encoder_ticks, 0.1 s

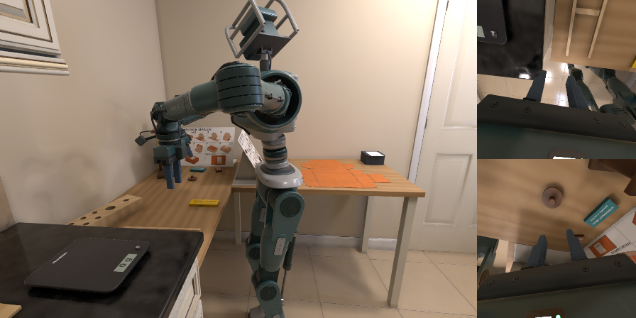R joints 73 68 -91 86 -97 92 -5, 390 -466 168, -31 -13 -94, 40 -92 -1, 36. L joints 107 66 -114 123 92 -80 36, 370 272 271, -1 0 -100, -35 -94 0, 37. Torso joints 504. Base. Camera 247 983 536, -10 -96 -28, -99 11 -3
2875,2824,1007,3021,948,3090,1991,36,3270,2796,750,3450,3092,1140,2453,37,504,0,0,2048

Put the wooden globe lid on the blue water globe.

2820,2746,975,2933,911,3063,1949,36,3270,2796,750,3450,3092,1140,2453,37,504,0,0,2048
